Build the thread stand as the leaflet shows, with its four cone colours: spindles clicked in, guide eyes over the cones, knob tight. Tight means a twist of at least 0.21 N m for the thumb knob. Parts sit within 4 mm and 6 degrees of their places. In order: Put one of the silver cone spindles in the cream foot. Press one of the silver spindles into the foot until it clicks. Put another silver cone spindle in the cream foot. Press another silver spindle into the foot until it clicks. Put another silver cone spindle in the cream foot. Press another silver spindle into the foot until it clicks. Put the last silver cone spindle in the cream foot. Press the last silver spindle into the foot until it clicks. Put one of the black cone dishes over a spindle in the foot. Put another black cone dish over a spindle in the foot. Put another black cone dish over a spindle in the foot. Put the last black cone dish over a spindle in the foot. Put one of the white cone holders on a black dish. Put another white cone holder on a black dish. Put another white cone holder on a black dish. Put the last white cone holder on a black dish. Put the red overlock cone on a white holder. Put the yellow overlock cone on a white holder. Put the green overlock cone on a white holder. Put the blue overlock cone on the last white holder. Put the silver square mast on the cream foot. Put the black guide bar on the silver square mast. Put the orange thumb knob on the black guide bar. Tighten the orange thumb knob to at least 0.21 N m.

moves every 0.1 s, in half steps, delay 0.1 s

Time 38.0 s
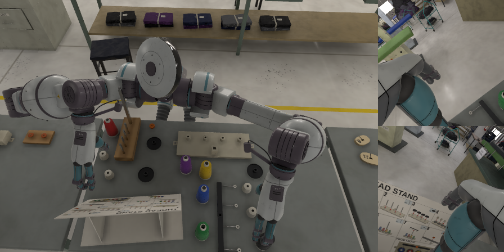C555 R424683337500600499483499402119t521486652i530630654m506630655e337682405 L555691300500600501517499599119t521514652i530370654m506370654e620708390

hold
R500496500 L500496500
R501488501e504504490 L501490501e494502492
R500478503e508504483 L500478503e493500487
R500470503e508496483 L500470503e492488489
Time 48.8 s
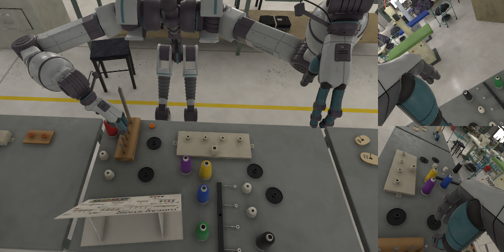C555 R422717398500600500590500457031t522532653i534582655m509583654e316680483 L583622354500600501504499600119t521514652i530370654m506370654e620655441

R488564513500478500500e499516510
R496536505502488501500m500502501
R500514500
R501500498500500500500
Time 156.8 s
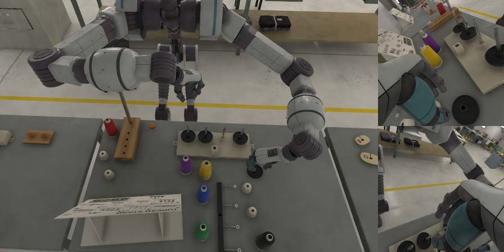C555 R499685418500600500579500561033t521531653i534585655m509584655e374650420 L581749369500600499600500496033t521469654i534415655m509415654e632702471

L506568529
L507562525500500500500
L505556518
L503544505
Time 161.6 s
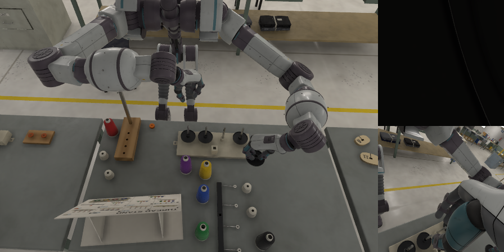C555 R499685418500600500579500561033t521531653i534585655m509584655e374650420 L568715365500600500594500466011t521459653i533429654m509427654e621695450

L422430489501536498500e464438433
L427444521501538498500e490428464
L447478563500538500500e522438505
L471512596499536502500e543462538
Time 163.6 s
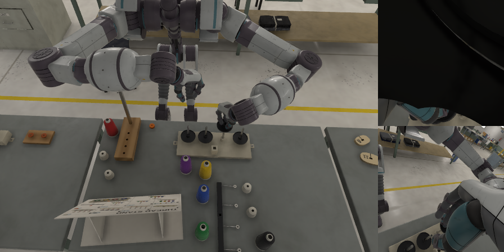C555 R499685418500600500579500561033t521531653i534585655m509584655e374650420 L545733417500600500546499411011t521459653i533429654m509427654e633687464

L504508501
L504508501
L504508501
L502508501
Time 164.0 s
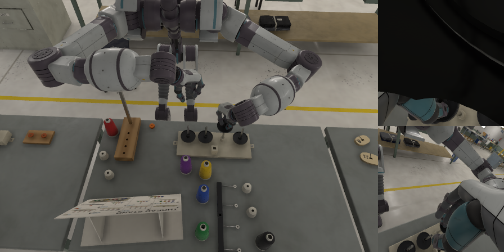C555 R499685418500600500579500561033t521531653i534585655m509584655e374650420 L546734417500600500546500411011t521459653i533429654m509427654e634687465

L502510501
L500512500
L500512500
L500510500
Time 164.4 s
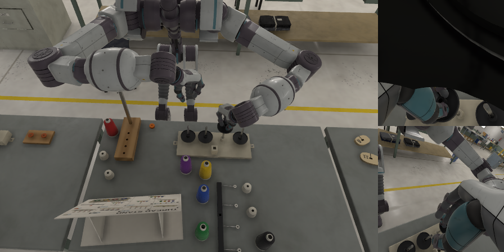C555 R499685417500600500579500561033t521531653i534585655m509584655e374650420 L546737417500600499546499411011t521459653i533429654m509427654e634688466

L500498500
hold
hold
hold
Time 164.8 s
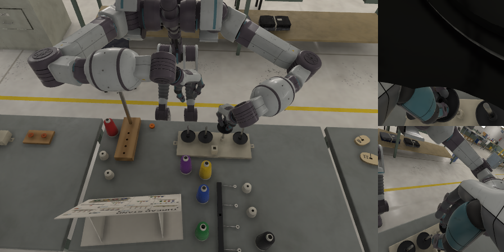C555 R499685418500600500579500561033t521531653i534585655m509584655e374650420 L546736417500600500546499411011t521459653i533429654m509427654e634688466

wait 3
L500502500
L498506499
L498508499
L500508500
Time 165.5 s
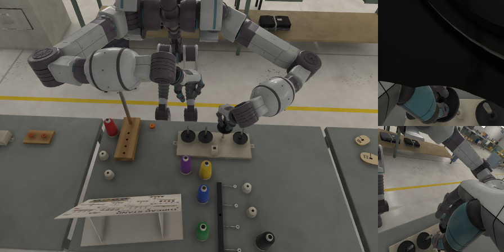C555 R499685418500600500579500561033t521531653i534585655m509584655e374650420 L546737417500600500546499411011t521459653i533429654m509427654e634689465

hold
hold
hold
L500514500m500503500
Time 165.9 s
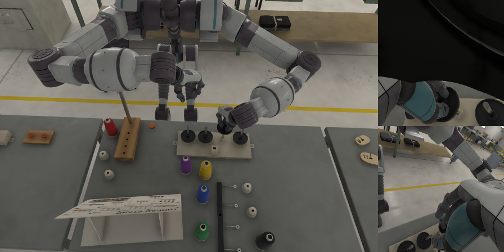C555 R499685418500600500579500561033t521531653i534585655m509584655e374650420 L546738417500600500546499411011t521459653i533429654m509427654e634689466

L500532500
L500552500
L500564500
L500572500
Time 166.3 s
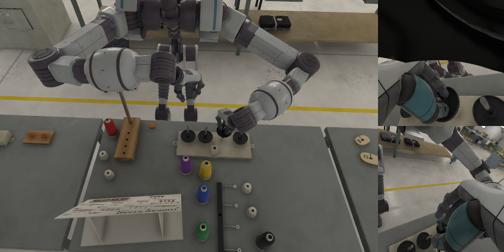C555 R499685417500600500579500561033t521531653i534585655m509584655e374650420 L546748417500600500546500411011t521459653i533429654m509427655e633692466

L500568500
L500550500e498510501
L498528499
L500510500
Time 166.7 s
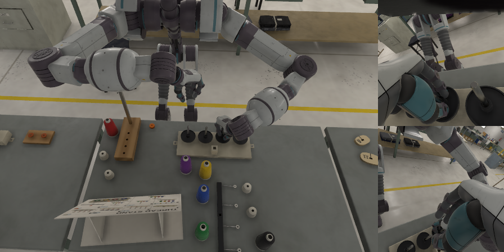C555 R499685417500600500579500561033t521531653i534585655m509584655e374650420 L546758417500600500546500411011t521459653i533429654m509427655e632695467

hold
hold
hold
Lt500495499i500502499m500502499
Lt500501500i500501500m500501500
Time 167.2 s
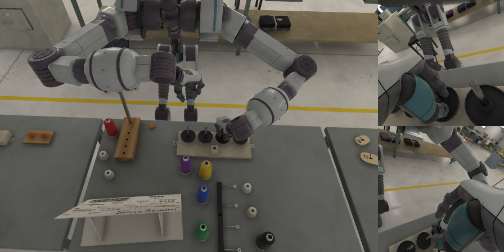C555 R499685417500600500579500561033t521531653i534585655m509584655e374650420 L546759417500600500546499411011t521459653i534428654m509427655e632695467

Li500499500m500499500
hold
Lt500500499i500499500m500498500
Lt500501500i500498500m500498500
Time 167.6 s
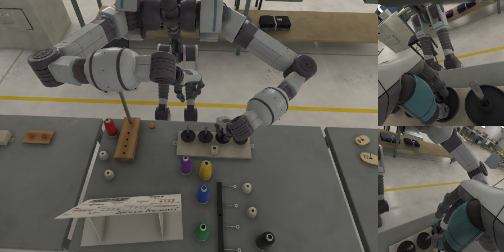C555 R499685418500600500579500561033t521531653i534585655m509584655e374650420 L546759417500600500546499411014t521461653i534427655m509425655e632695467

Lt500505500i500494500m500494500
Lt500508500i500488500m500491500
Lm500492500
Li500494500
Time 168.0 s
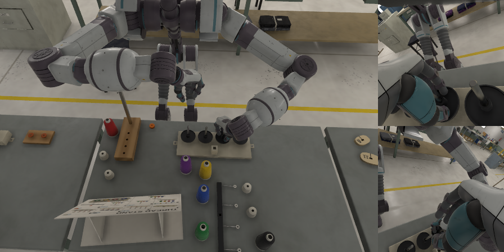C555 R499685418500600500579500561033t521531653i534585655m509584655e374650420 L546759417500600500546499411031t521468653i534417655m509417655e632695467

Lt501501500
hold
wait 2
L500486500t500504500i500497500m500497500
L500470500t500507500i500493500m500493500
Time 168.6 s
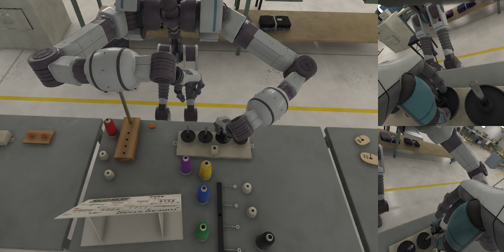C555 R499685417500600500579500561033t521531653i534585655m509584655e374650420 L546758417500600500546500411035t521469653i534415655m509415655e632695467

L500444500
L500424500
L500408500
L503404497502496501500
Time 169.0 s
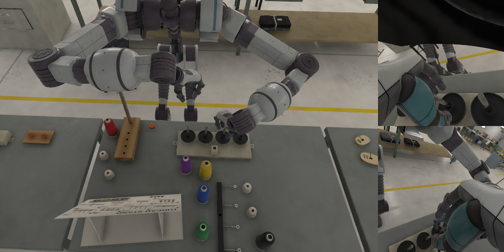C555 R499685418500600500579500561033t521531653i534585655m509584655e374650420 L546743417500600499546499411047t521475653i534408655m509408655e633691466

L516410476502484501500e507464496
L530428451502472501500e507468498
L536462423500466500500e502482494
L535494406500464500500e491498483
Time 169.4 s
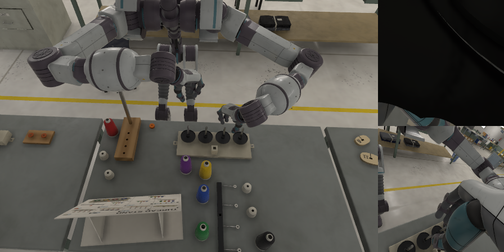C555 R499685418500600500579500561033t521531653i534585655m509584655e374650420 L551728408500600500560500420047t521475653i534408655m509408655e635685465

L529512398500464500500e483508474
L526518395500464500500e480512471
L524522394498462499500e478510468
L524524394498462499500e476510468
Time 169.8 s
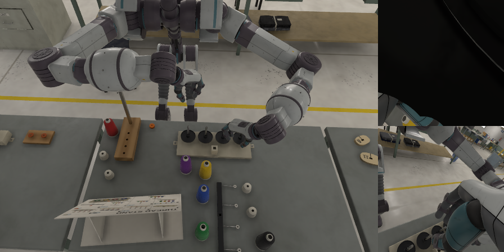C555 R499685417500600500579500561033t521531653i534585655m509584655e374650420 L556731386500600501579501439047t521475653i534408655m509408655e630687459

L521524396498464499500e473510465
L522526396498464499500e471510464
L520528395496462499500e470510462
L520528395496462499500e468510461
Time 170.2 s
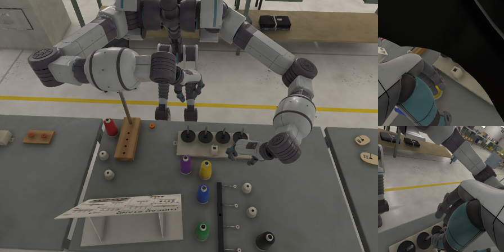C555 R499685417500600500579500561033t521531653i534585655m509584655e374650420 L560736365499600501592501461047t521476653i534408655m509408655e624689451

L520528395496464499500e464510460
L522526396498464499500e459508456
L522526396498464499500e457504455
L522526396496462499500
